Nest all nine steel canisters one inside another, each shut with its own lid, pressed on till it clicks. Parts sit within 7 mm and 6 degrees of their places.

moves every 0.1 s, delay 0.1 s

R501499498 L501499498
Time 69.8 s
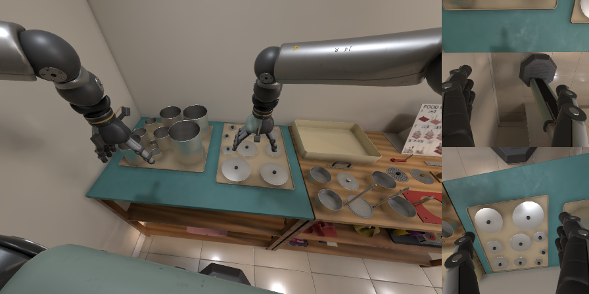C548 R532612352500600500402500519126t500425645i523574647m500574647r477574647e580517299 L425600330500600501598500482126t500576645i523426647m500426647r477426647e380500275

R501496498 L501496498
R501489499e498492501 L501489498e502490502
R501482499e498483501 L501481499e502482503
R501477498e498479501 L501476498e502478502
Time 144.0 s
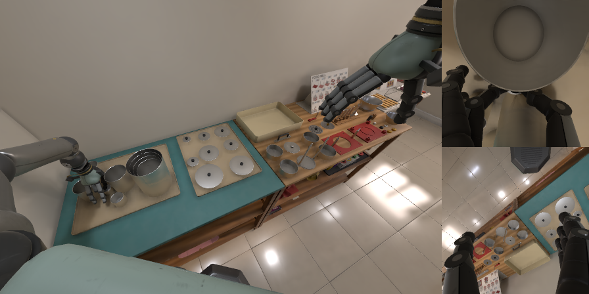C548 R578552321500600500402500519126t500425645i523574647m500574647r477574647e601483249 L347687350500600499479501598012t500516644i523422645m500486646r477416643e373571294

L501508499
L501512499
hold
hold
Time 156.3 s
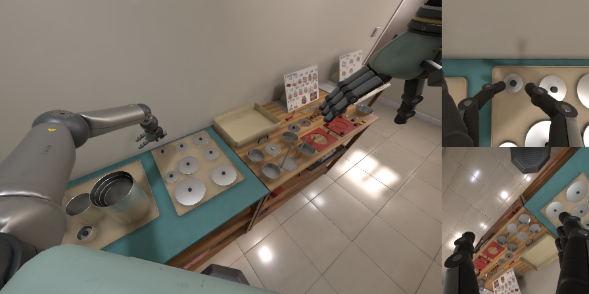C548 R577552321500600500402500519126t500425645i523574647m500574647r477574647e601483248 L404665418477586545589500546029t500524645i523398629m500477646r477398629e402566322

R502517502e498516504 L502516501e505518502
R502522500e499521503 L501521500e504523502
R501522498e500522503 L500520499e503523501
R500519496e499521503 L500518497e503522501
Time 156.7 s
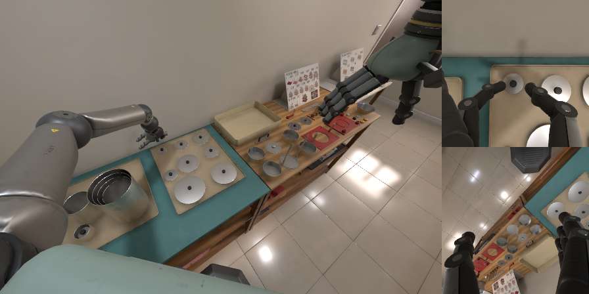C548 R578554321500600500402500519126t500425645i523574647m500574647r477574647e601483248 L404666418477587544589500546029t500524645i523398629m500477646r477398629e403566321

R500512496e496516502 L500511497e502517501
hold
hold
hold
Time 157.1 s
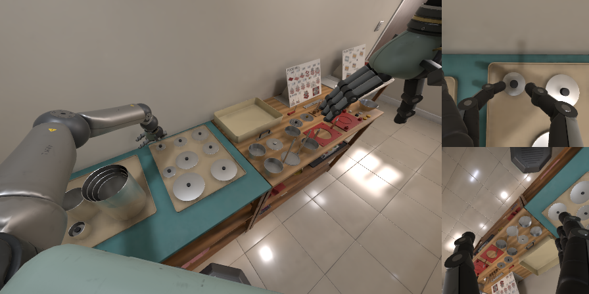C548 R578552321500600500402500519126t500425645i523574647m500574647r477574647e601482248 L404665418477586545589500546029t500524645i523398629m500477646r477398629e403566322

hold
hold
L500512499
R500500498 L499524499
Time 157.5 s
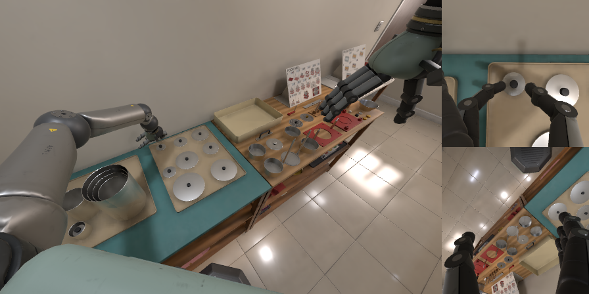C548 R578553321500600500402500519126t500425645i523574647m500574647r477574647e601482248 L404665418477587545589500546029t500524645i523398629m500477646r477398629e403566321

L499531499
L499530499
L500523498
L500512498t500499500m500501500
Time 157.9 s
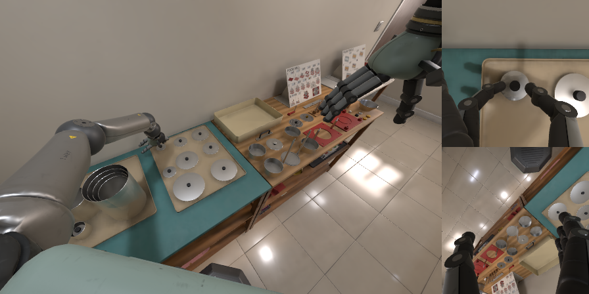C548 R577553321500600500402500519126t500425645i523574647m500574647r477574647e601483248 L404678418477587544589500546029t500524645i523398629m500477646r477398629e409575323

L500505498t500495500m500505500
L500501498
Lt500495500m500505500
Lt500495500m500505500
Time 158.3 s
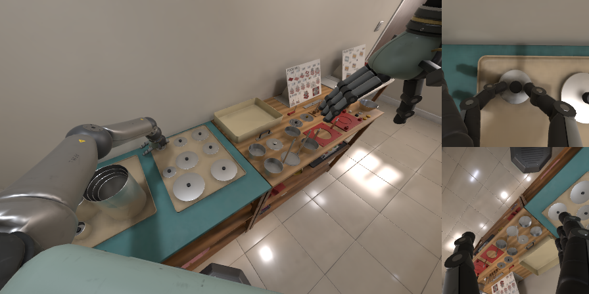C548 R577553321500600500402500519126t500425645i523574647m500574647r477574647e601483248 L403681418477586545589500546024t500522645i523398629m500480647r477398629e411577323

Lt500495500m500505500
Lt500495500m500502500
Lt500495500m500500499
Lt500494500
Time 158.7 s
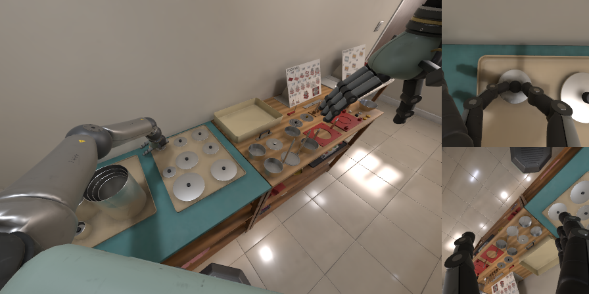C548 R577553321500600500402500519126t500425645i523574647m500574647r477574647e600483249 L403681418477586545589499546017t500518645i523398629m500483647r477398629e411577323

L500499498t500494500
L500491498t500495498i500501500m500510497r500501501
L500481497t500486493i500505504m500527488r500505504
L500475493t500482490i500506505m500533484r500506505
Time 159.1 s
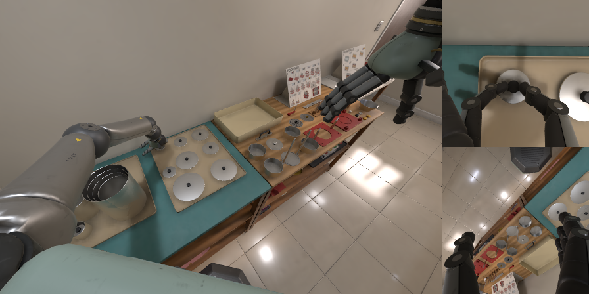C548 R577553321500600500402500519126t500425645i523574647m500574647r477574647e601483248 L403679418477586545589500546015t500515646i523399630m500483646r477398630e410576322

L500473485500499500500t500487494i500506505m500522491r500506505
L499468474500497500500t500489495i500506505m500519492r500506505
L497462466500496500500t500487494i500507505m500521491r500506505
L496459463499496500500t500484492i500507504m500525488r500507505
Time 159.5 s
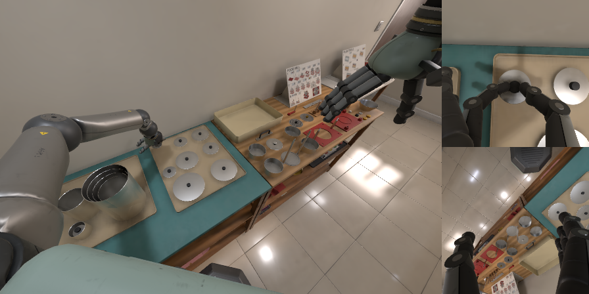C548 R577553321500600500402500519126t500425645i523574647m500574647r477574647e601483248 L403667410476586544587500549013t500515645i523406636m500484646r477405636e398566319

L497459462499496500500t500481491i500507504m500529485
L498460462500496500500t500479489i500507504m500532482
L497459462500495500500t500477488i500507504m500536479r500503502
L497460463499495500500t500475486i500507504m500539476r500504502
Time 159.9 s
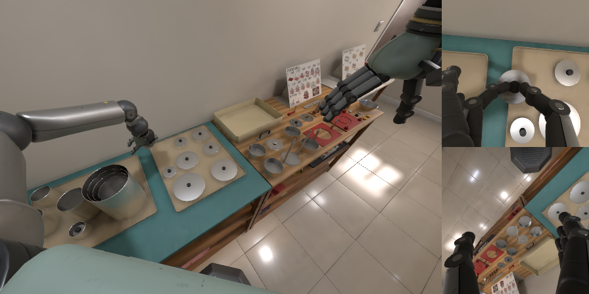C548 R577553321500600500402500519126t500425645i523574647m500574647r477574647e601483249 L402649394473586543584499554012t500514644i523415641m500485646r477411640e383556309

L497460462499496500500i500506503r500503502
L497460461499496501500r500502501
L497462462499495501500i500503501r500502501e488486483
L497472468499496500500e492486488
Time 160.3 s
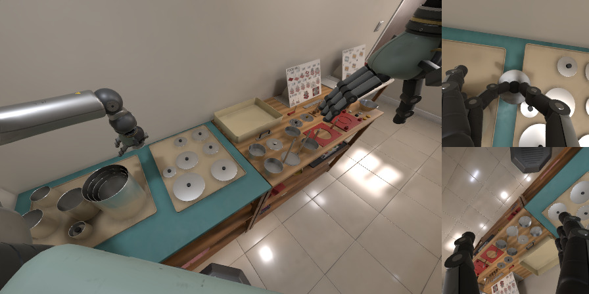C548 R578553321500600500402500519126t500425645i523574647m500574647r477574647e601483249 L400632377471586541581499559012t500514644i523421645m500485646r477415642e373551298

L498482472499496500500e494489490
L498491474499497500500r500502501e495492491
L498495472499497500500t500477488m500536479r500502501e495495491
L498497465499496500500t500480490m500533482r500502501e493492487
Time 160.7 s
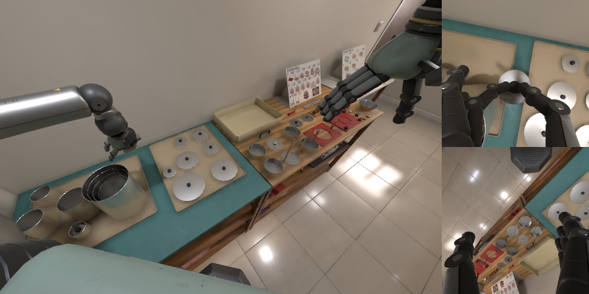C548 R578553321500600500402500519126t500425645i523574647m500574647r477574647e601483249 L399625365469586539578499563012t500514644i523423645m500485646r477417643e369546292

L497497459500496500500t500486494i500503501m500525489r500503501e493485484
L497497459500497500500t500490496i500502501m500519492e494485484
L498497464499498501500t500488495i500500501m500521491r500502501e495487487
L499499475t500488495i500499500m500520491r500503501e497490492
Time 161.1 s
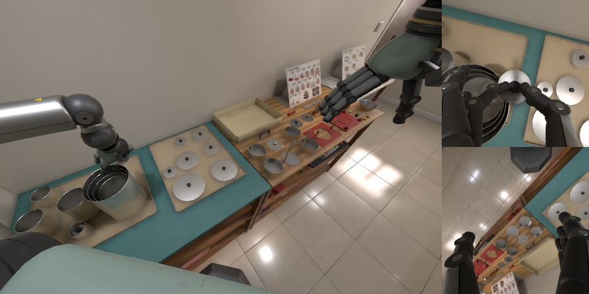C548 R578553321500600500402500519126t500425645i523574647m500574647r477574647e601483249 L397625349467586538575499566013t500515644i523424646m500484646r477420645e365542284

L500499490t500487495m500521491e499493497
Lt500488495m500520491
Lm500519492
L500499499i500499499
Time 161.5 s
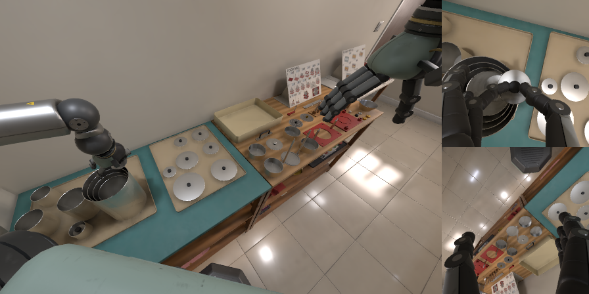C548 R578553322500600500402500519126t500425645i523574647m500574647r477574647e601483249 L397625345466587537574500567013t500515645i523424646m500484646r477423646e364539281

Lr500499500 B500500504
B498500516
B495499533
B492498548
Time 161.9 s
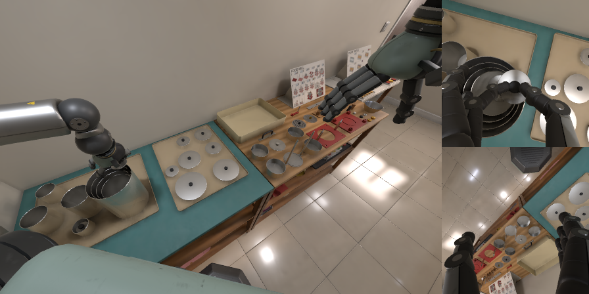C548 R577553321500600500402500519126t500425645i523574647m500574647r477574647e601483248 L397625345466586537574501567013t500515645i523423645m500484646r477422645e364539283

L499499497 B491498558
B490499563
B490498565
B491498558
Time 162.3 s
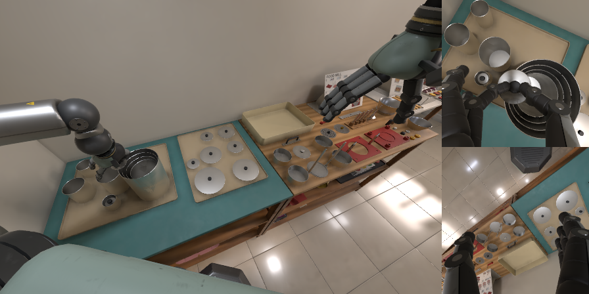C548 R577553321500600500402500519126t500425645i523574647m500574647r477574647e602483247 L397625344466587537574500567013t500515645i523423645m500484646r477422645e366539285

B492499549
B495499534
B498499517
hold
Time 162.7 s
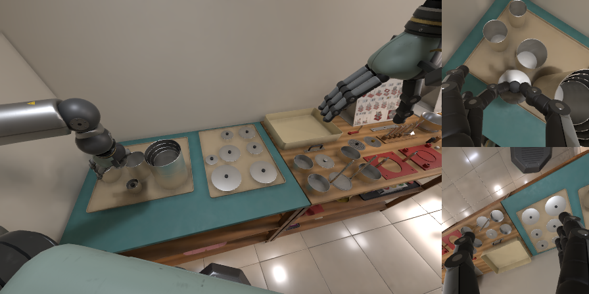C548 R578553322500600500402501519126t500425645i523574647m500574647r477574647e601483249 L397625345466587537574500567013t500515645i523423645m500484646r477422645e365539283

hold
hold
hold
hold
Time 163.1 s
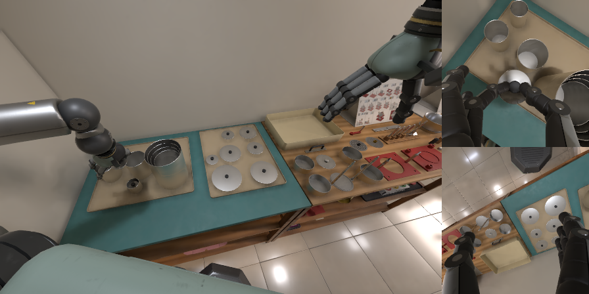C548 R578553321500600500402500519126t500425645i523574647m500574647r477574647e600483249 L397625345466587537574501567013t500515645i523423645m500484646r477422645e364539281

hold
hold
hold
L501512499
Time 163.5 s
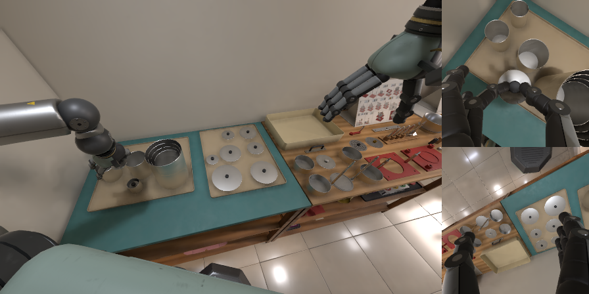C548 R578553321500600500402500519126t500425645i523574647m500574647r477574647e601483249 L397625345466587537574500567013t500515645i523423645m500484646r477422645e364539282

L500525498e501510506
L500535498m500522490e501518508
R500499498 L500541498t500485493m500526488e501522508
L499543498t500487494m500522490r500501500e502520508
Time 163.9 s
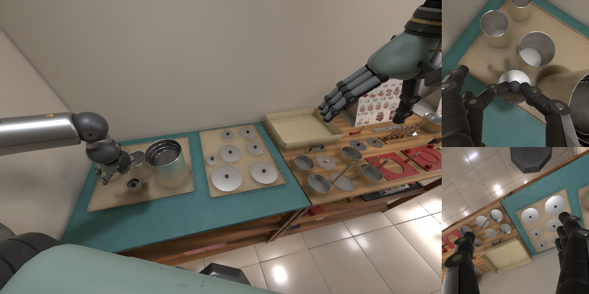C548 R578553321500600500402500519126t500425645i523574647m500574647r477574647e601483249 L397637345466587537574501567013t500515645i523423645m500484646r477422645e364544284

L500543498501499499500t500484493m500525488e502521505
L500541498t500482492m500529485e501522505
L500540497t500479490m500532482r500499499e504520505
L501532498t500477488m500536479e502518504
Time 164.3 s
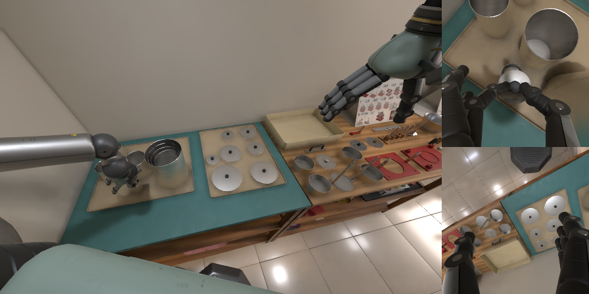C548 R577552321500600500402500519126t500425645i523574647m500574647r477574647e601482249 L396656344466587537574500568013t500515645i523423645m500485646r477423646e366552287

L501522499t500474486m500538476e502512503
L501511498e501508500
L501502499t500477488m500535479e499502500
Lt500479490i500501501m500532482r500501501e500500500
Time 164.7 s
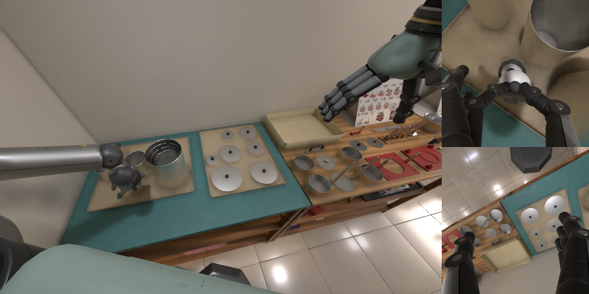C548 R578553321500600500402500519126t500425645i523574647m500574647r477574647e601483249 L396665344466587537574500568012t500515644i523423645m500485646r477422645e366559288

Lt500485494i500503501m500524489r500503502
L500499499t500489496i500502501m500519492r500502501
L493499505r500501500
L486500510i500499500r500499499
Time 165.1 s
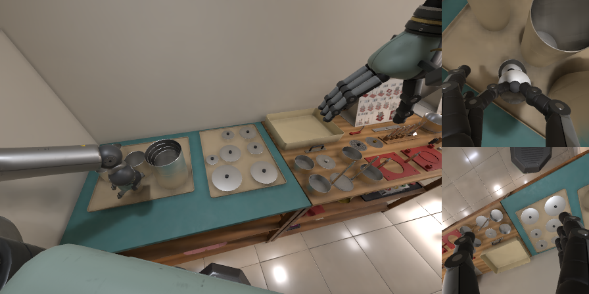C548 R577553321500600500402500519126t500425645i523574647m500574647r477574647e601483249 L396665345466587537574500567013t500515645i523425646m500485646r477425646e366559288

L487504509
L492508504
L498509500
L501507499
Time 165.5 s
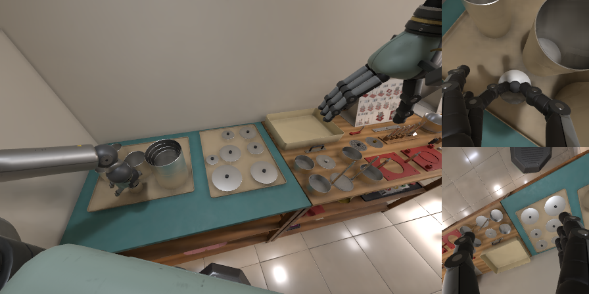C548 R578553321500600500402500519126t500425645i523574647m500574647r477574647e601483249 L391668348466587537574500567013t500516645i523424646m500485646r477423645e366559286

L501506499t500488495i500499499r500499500
L501507499
L501509498t500487494m500521490
L500512498t500485493m500525488e502507503
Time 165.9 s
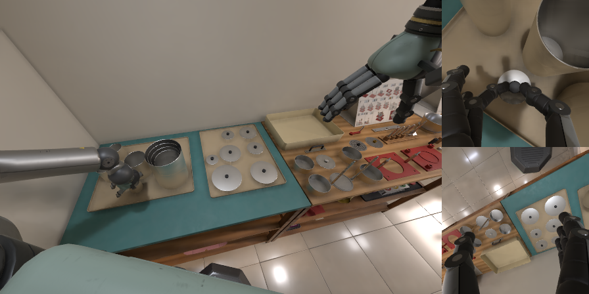C548 R577553321500600500402500519126t500425645i523574647m500574647r477574647e600483250 L391670349466586538574500568013t500515644i523423645m500484646r477422645e366560288

L500512498t500482492m500529486
Lt500480490m500533483
Lt500477489m500536480
Lt500475487m500539477
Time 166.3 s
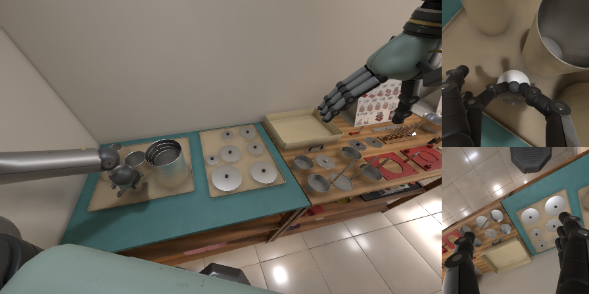C548 R578553322500600500402500519126t500425645i523574647m500574647r477574647e600483251 L390671350466586538574499568013t500514643i523423645m500484645r477422645e365561288

hold
hold
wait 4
L500499498
L501486499
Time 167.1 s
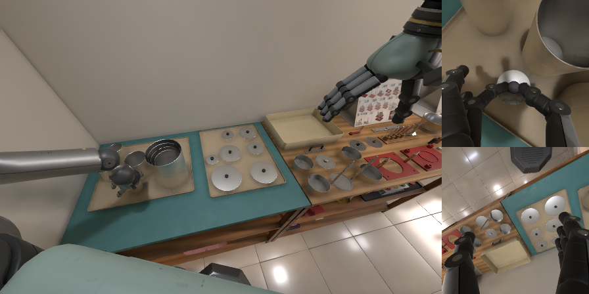C548 R578553322500600500402500519126t500425645i523574647m500574647r477574647e600483251 L391671349466586538574499568012t500513643i523423645m500484645r477422645e366561288

L500468501
L501452499t500480491i500501501m500532484r500501501
L501445496500499501500t500485494i500502501m500525490r500502501
L500445497t500482492i500501501m500528487r500501500
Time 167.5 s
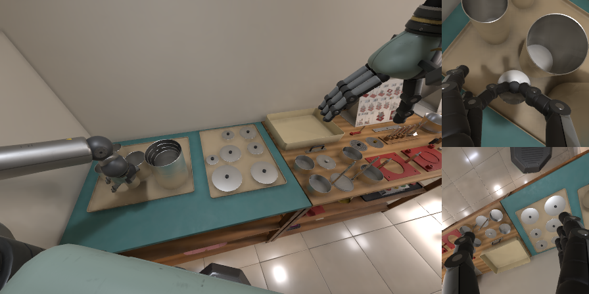C548 R578553321500600500402500519126t500425645i523574647m500574647r477574647e601483249 L391656348467587537574500567012t500514644i523423645m500484646r477423645e364558282

L498452503499500501500t500479490m500532483
L493463510t500477488i500499500m500536479
L483478522499502501500t500475486m500539476r500499500
L474491532499504501500
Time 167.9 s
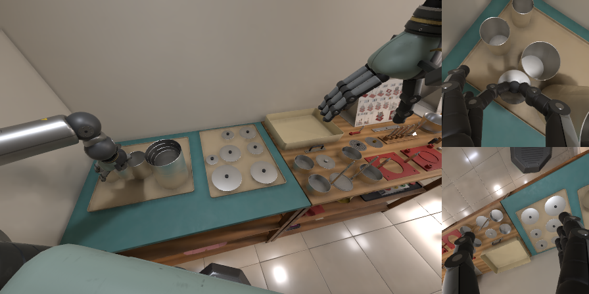C548 R578553322500600500402500519126t500425645i523574647m500574647r477574647e601483249 L389638352466587536574501567012t500514644i523423646m500484646r477424645e362554279

L468497538500505501500
L467498539501505501500
L467499539501505500500
L467500540501506500500e506497514
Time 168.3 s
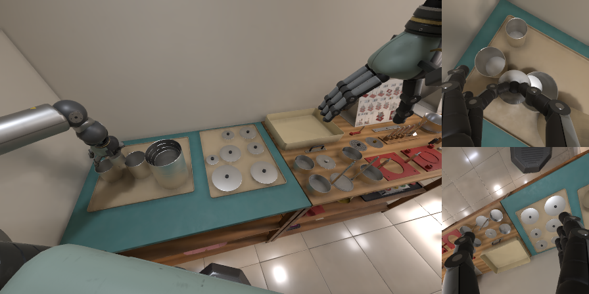C548 R578553321500600500402500519126t500425645i523574647m500574647r477574647e601483249 L375637368468587538578502562012t500514644i523423646m500484646r477423645e362554279

L467505541501506500500
L468509541501505501500
L470515536501504501500
L473516532501504500500
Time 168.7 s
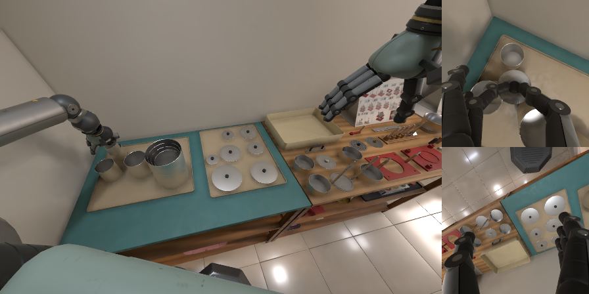C548 R578552321500600500402500519126t500425645i523574647m500574647r477574647e601483249 L360640387471587540583502556012t500514644i523423646m500484646r477423646e366553287

L482517520
L492515509
L498508502
hold
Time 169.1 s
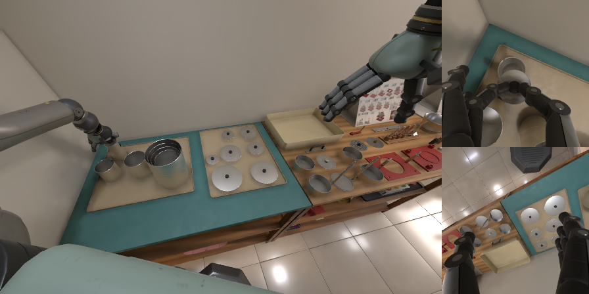C548 R578552321500600500402500519126t500425645i523574647m500574647r477574647e601482248 L353648395472587541585502553012t500514644i523423646m500484646r477423646e371556295

hold
L501499499
hold
hold
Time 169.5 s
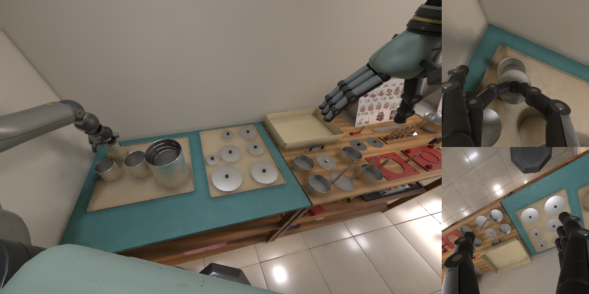C548 R578552321500600500402500519126t500425645i523574647m500574647r477574647e601482249 L353648395472587541585502553012t500514644i523423646m500484646r477423646e371556296

hold
hold
L493498507
L485499515
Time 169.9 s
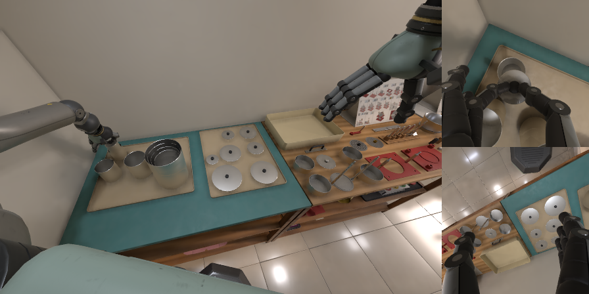C548 R578552321500600500402500519126t500425645i523574647m500574647r477574647e601482249 L353648396472587541585502553012t500514644i523423646m500484646r477423646e371556296

L487505514
L492511509
L496518503500500501500
L499522499
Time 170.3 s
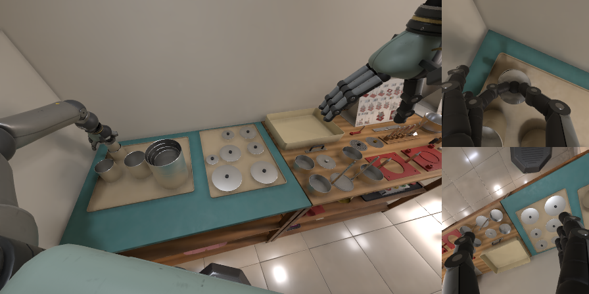C548 R578552321500600500402500519126t500425645i523574647m500574647r477574647e601482248 L347652401472587541585502553012t500514644i523423646m500484646r477423646e377559302

L500527497
L501530497
L502525498
L501516498
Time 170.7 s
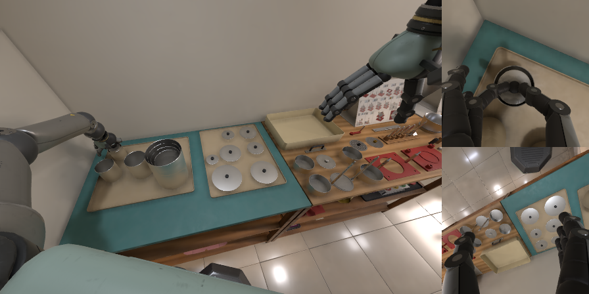C548 R578552321500600500402500519126t500425645i523574647m500574647r477574647e601482249 L347665401472587541585502553012t500514644i523423646m500484646r477423646e381566306

L501510499
L501507498
L502504497
hold
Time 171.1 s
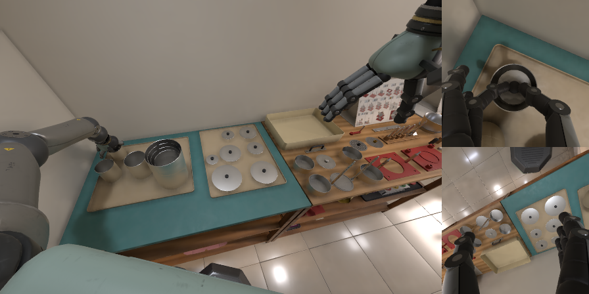C548 R578552321500600500402500519126t500425645i523574647m500574647r477574647e600483249 L347669402471586542584502553012t500514644i523423646m500484646r477423646e383569307

hold
Lt500481491m500531484
Lt500493498m500511496
Lt500501500m500500501
Lm500499500
L500504497t500501500
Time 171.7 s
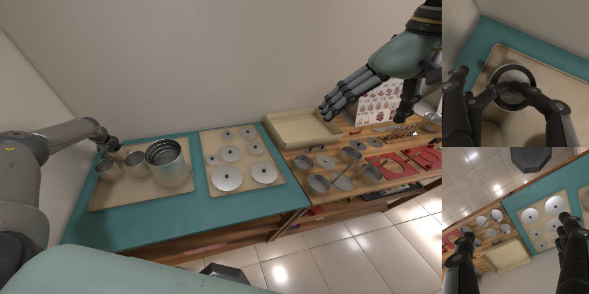C548 R577552321500600500402500519126t500425645i523574647m500574647r477574647e600483249 L347669402471586542584502553015t500515644i523423646m500483647r477423646e383569308

Lt500501500m500500499
Lt500504500m500497500
Lt500505500
Lm500496500
Lt500505501
L501501498t500505501m500495501
L502490498m500494501
L503478499500500499500t500507502i500498499m500492502r500498499
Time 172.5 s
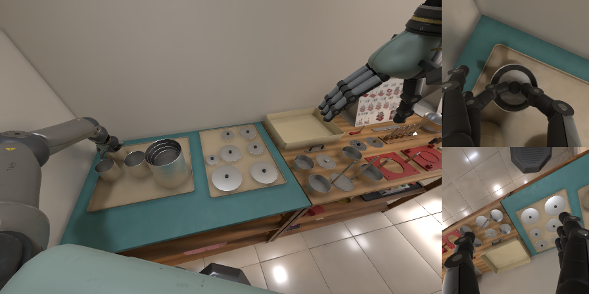C548 R577552321500600500402500519126t500425645i523574647m500574647r477574647e600482249 L347669402471586541584502553017t500517643i523423646m500483645r477423646e383569308

L508477503501500499500t500506502i500487493m500496501r500487493
L517483507t500503501i500486492m500499500r500486492
L531491514500501500500i500486492m500501500r500486492
L542497521500501499500i500487491r500487491
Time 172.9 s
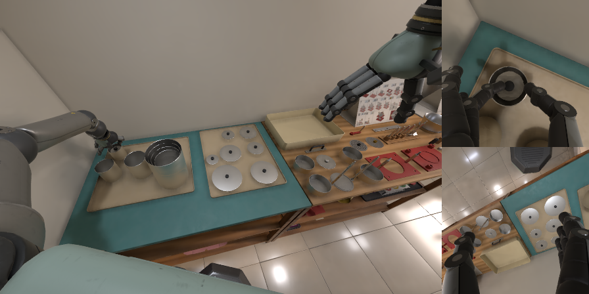C548 R578552321500600500402500519126t500425645i523574647m500574647r477574647e601482249 L350661403472587542585501553030t500523645i523413641m500476647r477413641e382565306

L547500522500501499500t500501500i500490492m500501500r500490492
L549501521
L549501517i500496496
L551501513501501500500i500496496r500495495
